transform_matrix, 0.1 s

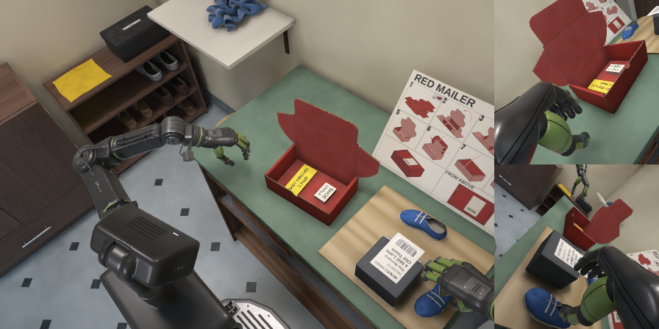R 479 -376 121, 12 25 -96, 6 96 26, 64, tips 15 8 124, 21 86 125, 4 87 125, -13 87 122, -27 90 109. L 416 256 118, 16 -24 -96, -88 41 -25, 32, tips 15 -23 125, 21 -70 125, 4 -70 125, -12 -71 121, -27 -73 109. Base. Camera 82 -394 1025, 30 54 -79, 74 -66 -17
right matrix: -0.991 0.062 0.117 0.479 0.090 0.963 0.254 -0.376 -0.097 0.262 -0.960 0.121; gripper: 0.064; thumb: 0.015 0.008 0.124; index: 0.021 0.086 0.125; middle: 0.004 0.087 0.125; ring: -0.013 0.087 0.122; little: -0.027 0.090 0.109
left matrix: -0.454 -0.877 0.157 0.416 -0.879 0.413 -0.237 0.256 0.143 -0.246 -0.959 0.118; gripper: 0.032; thumb: 0.015 -0.023 0.125; index: 0.021 -0.070 0.125; middle: 0.004 -0.070 0.125; ring: -0.012 -0.071 0.121; little: -0.027 -0.073 0.109
base: 0.000 0.000 0.000

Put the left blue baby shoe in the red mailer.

right matrix: -0.992 0.064 0.109 0.480 0.088 0.969 0.229 -0.378 -0.091 0.237 -0.967 0.104; index: 0.021 0.085 0.125; middle: 0.004 0.086 0.125; ring: -0.013 0.086 0.122; little: -0.027 0.089 0.109
left matrix: -0.454 -0.877 0.157 0.416 -0.879 0.413 -0.238 0.256 0.144 -0.246 -0.959 0.118
